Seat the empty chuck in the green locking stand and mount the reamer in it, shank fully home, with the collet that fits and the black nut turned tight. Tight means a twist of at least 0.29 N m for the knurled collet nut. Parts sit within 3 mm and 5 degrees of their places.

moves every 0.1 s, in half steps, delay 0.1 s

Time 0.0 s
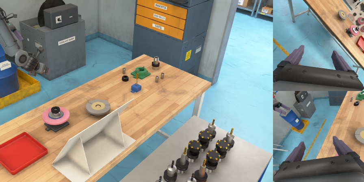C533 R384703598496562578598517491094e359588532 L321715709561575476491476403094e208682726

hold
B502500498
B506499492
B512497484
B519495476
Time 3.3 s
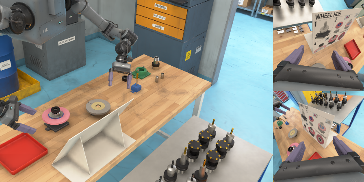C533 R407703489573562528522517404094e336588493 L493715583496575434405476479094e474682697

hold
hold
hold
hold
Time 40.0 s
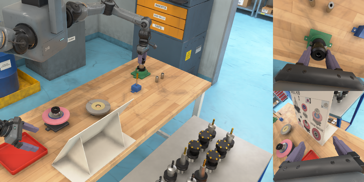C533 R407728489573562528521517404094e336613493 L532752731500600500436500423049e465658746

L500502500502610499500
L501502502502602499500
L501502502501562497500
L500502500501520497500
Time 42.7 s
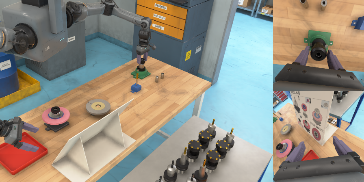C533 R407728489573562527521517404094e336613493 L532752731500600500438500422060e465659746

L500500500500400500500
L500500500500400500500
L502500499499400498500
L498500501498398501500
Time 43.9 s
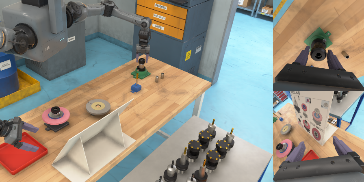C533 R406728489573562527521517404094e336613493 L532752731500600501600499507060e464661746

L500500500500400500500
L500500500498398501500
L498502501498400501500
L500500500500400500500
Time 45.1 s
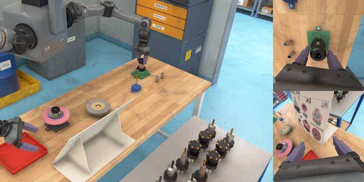C533 R406728489573562527521517404094e336613493 L532752731500600500433500574060e464662746

L501500502500498500500
L500500500500500500460
L499500498500500500460
L500500500500500500460
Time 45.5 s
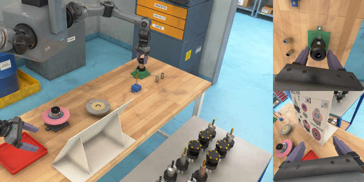C533 R406728489573562527521517404094e336613493 L532752731501600500430500572060e464662746

L500500500500500500460
L501500502500500500460
L501500502500500500490
L501500502500512500490
L501500502500552500490
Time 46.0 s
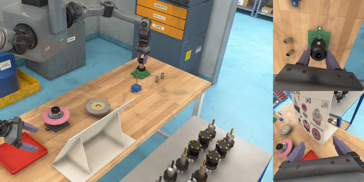C533 R406728489573562527521517404094e336613493 L532752731500600500430500572049e464663745

L501502502500590500500
L501502502502604499500
L501502502502608499500
L501502502502610499500
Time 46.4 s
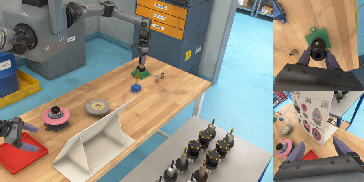C533 R406728489573562527521517404094e336613493 L532752731501600500480500598049e464662746

L501502502502608499500
L501502502502608499500
L501502502502608499500
L500502500502608499500
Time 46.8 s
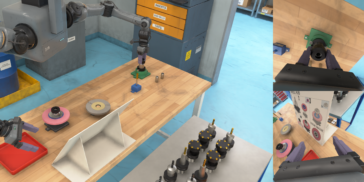C533 R407728489573562527521517404094e336613493 L532752731501600500559500580049e464662746

L500502500502608499500
L500502500502608499500
L501502502502608499500e498490501
L501502502504608499500
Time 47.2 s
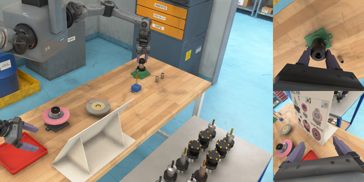C533 R407728489573562528521517404094e336613493 L532752731500600499599500511049e464661746

L500502500504610499500
L500502500502608499500
L498502501500608500500
L498502501500608500500
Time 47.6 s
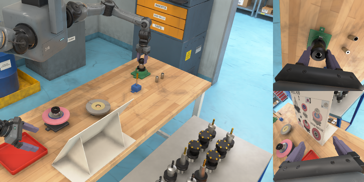C533 R407728489573562528521517404094e336613493 L532752731500600500575500434049e465660745

L498502501502608499500
L498502501502608499500
L499502503502608499500
L501502502502608499500
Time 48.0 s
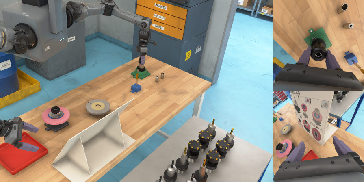C533 R407728489573562528521517404094e336613493 L532752731501600500502500400049e464660746

L501502502502608499500
L499502503502610499500
L499502503502608499500
L499502503502608499500
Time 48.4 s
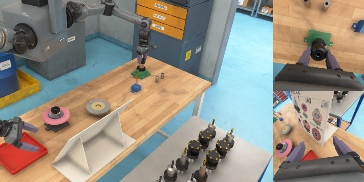C533 R407728489573562527521517404094e336613493 L532752731500600500427500431049e465659746

L499502503502598499500
L499500503502558499500
hold
L501500502502502499500
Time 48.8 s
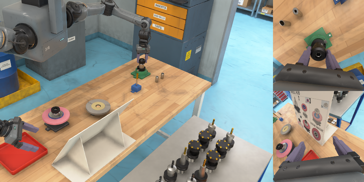C533 R407728489573562527521517404094e336613493 L532752731500600500400500490049e465659745

hold
hold
L499500503502500499511
hold
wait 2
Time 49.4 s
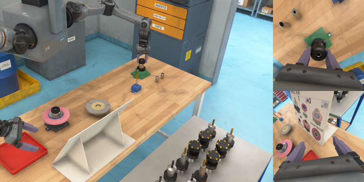C533 R407728489573562527521517404094e336613493 L532752731500600500400500491049e465659745

L502500499501490497500
L501500497499450498500
L500500500500410500500
L500500500500394500500
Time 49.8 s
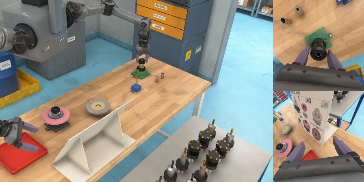C533 R406728489573562527521517404094e336613493 L532752731501600500403501475060e464659746

L501500497499392498500
L500502500498392501500
L500500500498392501500e502496499
L500500500499392498500
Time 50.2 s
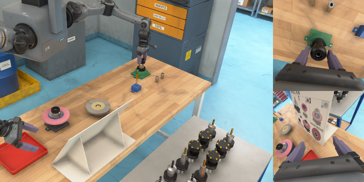C533 R406728489573562527521517404094e336613493 L532752731500600500452501412060e465660746

L500498500499392498500
L498500501500392500500
L500500500500392500500
L502500499500392500500
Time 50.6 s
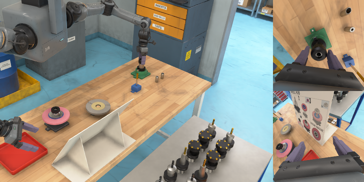C533 R406728489573562527521517404094e336613493 L532752731501600501533500406060e464659746

L500502500498392501500
L500500500497392499500
L500500500500392500500
L500500500500390500500
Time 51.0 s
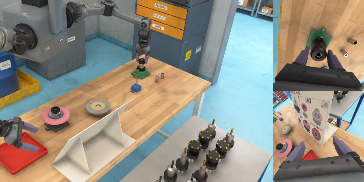C533 R407728489573562527521517404094e336613493 L532752731501600500592499460060e464660746

L500500500500392500500
L498500501500392500500
L500500500500392500500
L500500500500392500500
